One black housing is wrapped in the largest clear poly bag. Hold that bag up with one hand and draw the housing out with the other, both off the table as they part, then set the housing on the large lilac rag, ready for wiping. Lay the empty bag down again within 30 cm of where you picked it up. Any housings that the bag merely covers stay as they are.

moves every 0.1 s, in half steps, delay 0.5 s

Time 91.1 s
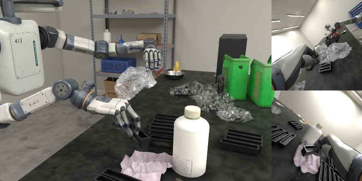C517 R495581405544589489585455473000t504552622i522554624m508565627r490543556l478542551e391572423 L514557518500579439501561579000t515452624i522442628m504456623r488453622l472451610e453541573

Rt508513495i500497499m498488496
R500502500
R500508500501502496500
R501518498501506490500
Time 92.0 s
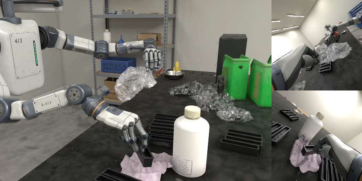C517 R499588400535593486584462461000t504552621i523554624m508565628r490543556l478542551e397569426 L514557518500579439501561579000t515452624i522442628m504456623r488453622l472451610e454541573

R498516499
R500512500
R500508500
R500504500
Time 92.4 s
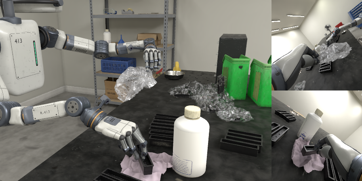C517 R499594400544589486578455457000t504552621i523554624m508564628r490543556l478542551e394573429 L514557518500579439501561579000t515452624i522442628m504456623r488453622l472451610e454541573

hold
hold
hold
hold
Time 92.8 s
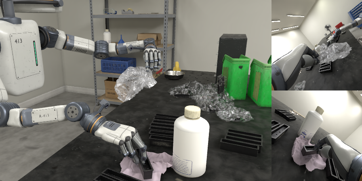C517 R499597400545588487577454456000t504552621i523554624m508564628r490543556l478542551e393574428 L514557518500579439501561579000t515452624i522442628m504456623r488453622l472451610e454541573

R500500500
R500502500
R500506500
R500508500
R500506500
R500506500
R500508500
R500506500
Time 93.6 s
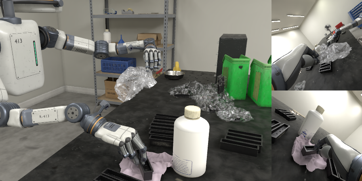C517 R499598400545588487577454456000t504552621i523554624m508564628r490543556l478542551e393574429 L514557518500579439501561579000t515452624i522442628m504456623r488453622l472451610e453541573

R500500500
hold
hold
hold
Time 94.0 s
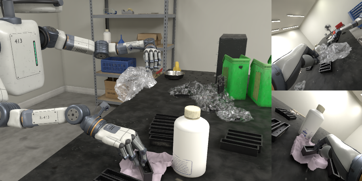C517 R499599400545588487577454456000t504552621i523554624m508564628r490543556l478542551e393574429 L514557518500579439501561579000t515452624i522442628m504456623r488453622l472451610e453541573

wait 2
Rt508511497m498489496
Rt504505498i500498499m499495498
Rt500499500i500501500m500501500
Rt500498500i500503500m500503500
Rt501496499i500505500m500505499
Rt506485501i500510501m500506499r500499502l500499502
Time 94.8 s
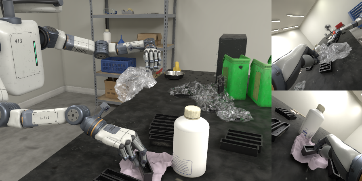C517 R499600400545588487577454456000t504552621i523554624m508565628r490543556l478542551e393574429 L514557518500579439501561579000t515452624i522442628m504456623r488453622l472451610e454541573

Rt509482501m499502498r500498506l500499503
Rt508487502i501503501m499496498r500499505l501497504
Rt505494502i501497501m499492499r500499503l501498505
R501498498500490500500t503499502m499492500r500498503
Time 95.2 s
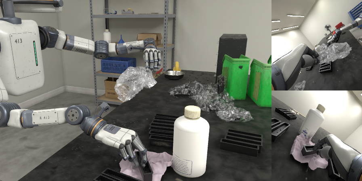C517 R499600400545588487577454456000t503550621i523556624m508566628r490543556l478542551e393574429 L514557518500579439501561579000t515452624i522442628m504456623r488453622l472451610e454541573

R500498497500474500500t502500501m499493499r500498503l500500503
R500498494498466499500r500499503 L500508503500498500500
R500498494498464499500t501500500m500499500l500500502 L501520511498492499500
R500492494500474500500 L500540521497486500500
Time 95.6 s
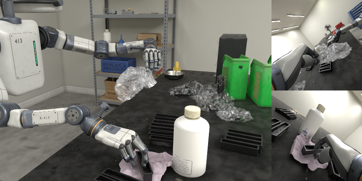C517 R499600400545588487577454456018t511534623i523565625m507569626r490541561l478540554e393574429 L514557518500579439501561579000t515452624i522442628m504456623r488453622l472451610e454541573

R498486496r500501501 L502556528497480500500
R497482500 L503564534496478499500
R497476500 L503568534496476499500
R496470502 L501568533496476499500
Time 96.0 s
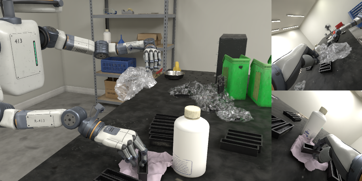C517 R499600400546588493583454469014t514533624i524561625m506561625r490539564l479539558e391570421 L514557518500579439500561579000t515452624i522442628m504456623r488453622l472451610e453541573

R492466504 L501568533496476499500
R489470504 L503568534497478497500
R488476505 L503568531497478497500e473524511
R492486504 L502560523497484500500
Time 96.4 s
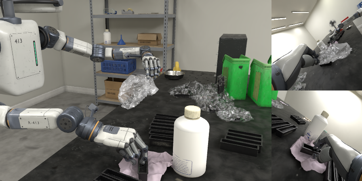C517 R499597399546589499587455479014t515533624i524561626m506561626r490540565l479539560e390566415 L515568524509577437490563577000t515452624i522442628m504456623r488453622l472451610e447547579

L501548511499492502500
R500498500 L499540502
L500536500
L500530500
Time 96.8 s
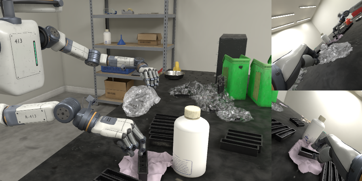C517 R497590400546589499586454479014t515533624i524561626m506561626r490540566l479539560e389565414 L516583531521575438477566572000t515452624i522442628m504456623r488453622l472451610e439554583

L500522500
L498512499
hold
hold
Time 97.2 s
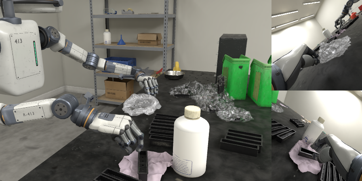C517 R496589400546589499587455479014t515533624i524561626m506561626r490540566l479539560e387566413 L517594534526574438471567568000t515452624i522442628m504456623r488453622l472451610e437558582

hold
hold
hold
hold
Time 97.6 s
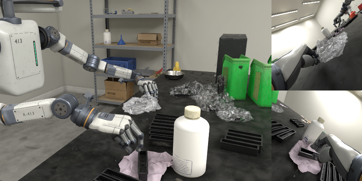C517 R496589400546589499587455479014t515533624i524561626m506561626r490540566l479539560e387566413 L516599534526574438472567569000t515452624i522442628m504456623r488453622l472451610e438560579

R492494501500500497500t500497500i500503500m500503500
R482484500497502495500t500485500i500515500m500515500 L502498501t502484493i499514495m500496501r499493501l498494501
R466472500494504492500t500477500i500521500m500521500 Lt500510501i500491500m499479504r499482502l497479502
R456466500492506491500i500518500m500518500 Lt500534501i499480499m499466503r498468501l499469501
R450460500492508488500 L500498503t500538501i498475498m499467503r500470499l503475500
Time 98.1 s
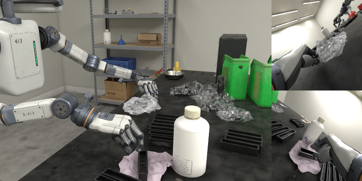C517 R496589400546589499587455479014t515533624i524561626m506561626r490540566l479539560e388566413 L516599534526574438471567569000t515452624i522442628m504456623r488453622l472451610e438560579

R450460500492508488500 L499494507t500530499m501483499r501482498l502484498
R449462502492508488500 L500494516t499520498m501490498r502492498l502492498
R449460502492508488500 L498492524t499517498l501495498
R452462501493506489500 L499484533t499516499m500496500
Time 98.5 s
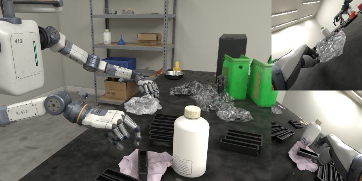C517 R491584400550586495584450479048t515515625i524578626m506578626r490540566l479539560e383567412 L517599534526574438471567569000t516454624i522438627m504446625r486441623l469437612e438560579

R455462501492506491500 L499474541t499512499
R466470500494506492500 L500462547t500505500i500501500
R474480499495504493500 L497450550t500496501
R487492500 L494438547t500493501
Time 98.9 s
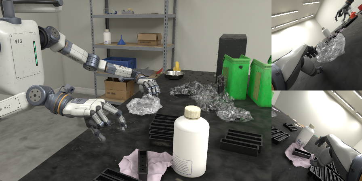C517 R480575401558580487577440477060t515509624i524584626m506584626r490540566l479539560e371571412 L517597536526574438472567569053t516485624i521415626m504418625r487416621l472415610e438559580

R497498500 L491430542
L489432532
L489442522
L493456515e487488515
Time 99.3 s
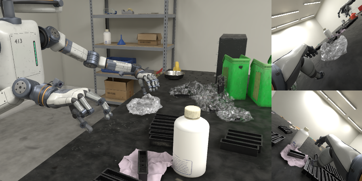C517 R472567401563575480571434477060t515509624i524584626m506584626r490540566l479539560e363573413 L516590546526574438471567569067t515498623i521416625m504416625r488415621l473413609e438556584

L495470509e492498506
L497486503
hold
hold
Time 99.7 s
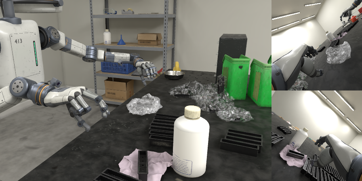C517 R471566401564574480571433478060t515509624i524584626m506584626r490540566l479539560e361574414 L514576554526575439471567569061t515492624i521416625m504416625r488415621l473413609e434549591

hold
L500500500
hold
hold
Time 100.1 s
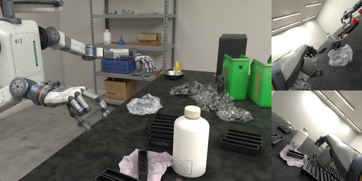C517 R471566401564574480571433478060t515509624i524584626m506584626r490540566l479539560e361574414 L513570556526574438472567569061t515492624i521416625m504416625r488415621l473413609e433547593

hold
hold
hold
hold
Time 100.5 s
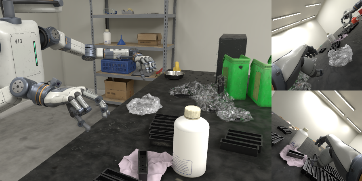C517 R471566401564574480571433478060t515509624i524584626m506584626r490540566l479539560e361574414 L513571556526574438472567569061t515492624i521416625m504416625r488415621l473413609e433547593

hold
hold
hold
hold
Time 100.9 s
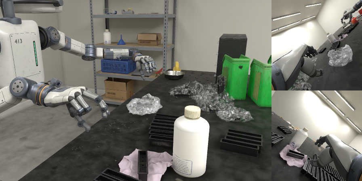C517 R471566401564574480571433478060t515509624i524584626m506584626r490540566l479539560e361574414 L513571556526574438472567569061t515492624i521416625m504416625r488415621l473413609e433547593

done
